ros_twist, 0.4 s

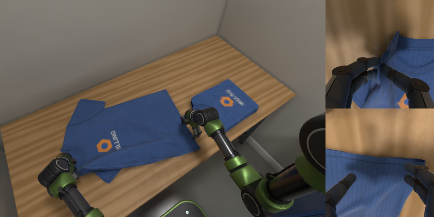R 457 -282 883, 0 0 -100, -100 -3 0, 85, tips 0 -51 146, 12 50 146, -12 50 146. L 578 302 882, 0 0 -100, 98 -21 0, 0, tips 0 7 142, 12 -9 145, -12 -8 144. Base. Camera 161 123 1769, 46 -34 -82, -57 -82 3

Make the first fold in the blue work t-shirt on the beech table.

right_twist: {linear: {x: -0.007, y: 0.016, z: -0.056}, angular: {x: -0.01, y: 0.01, z: -0.03}}
right_gripper: {position: 0.085}
right_thumb: {thumb_x: 0.000, thumb_y: 0.000, thumb_z: 0.000}
right_index: {index_x: 0.000, index_y: 0.000, index_z: 0.000}
right_middle: {middle_x: 0.000, middle_y: 0.000, middle_z: 0.000}
left_twist: {linear: {x: 0.000, y: 0.000, z: 0.000}, angular: {x: 0.00, y: 0.00, z: 0.00}}
left_gripper: {position: 0.000}
left_thumb: {thumb_x: 0.000, thumb_y: 0.000, thumb_z: 0.000}
left_index: {index_x: 0.000, index_y: 0.000, index_z: 0.000}
left_middle: {middle_x: 0.000, middle_y: 0.000, middle_z: 0.000}
cmd_vel: {linear: {x: 0.000, y: 0.000}, angular: {z: 0.000}}
